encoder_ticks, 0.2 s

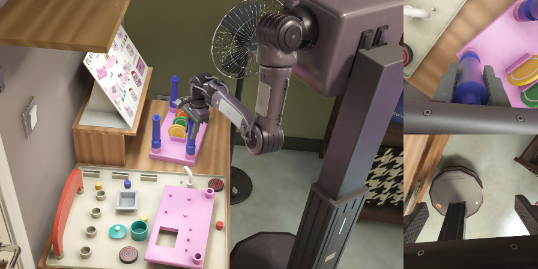R joints 121 44 -112 120 -79 18 164, 410 -170 1220, 0 0 -100, 0 -100 0, 110. L joints -17 10 -3 106 15 -89 81, 363 294 914, 0 15 -99, 100 2 0, 31. Torso joints 935. Base. Camera -754 1027 1995, 64 -45 -63, -53 -85 7
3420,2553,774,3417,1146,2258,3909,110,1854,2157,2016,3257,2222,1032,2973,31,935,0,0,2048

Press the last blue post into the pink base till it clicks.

3420,2553,774,3417,1146,2258,3909,110,1854,2154,2016,3245,2222,1044,2972,20,935,0,0,2048
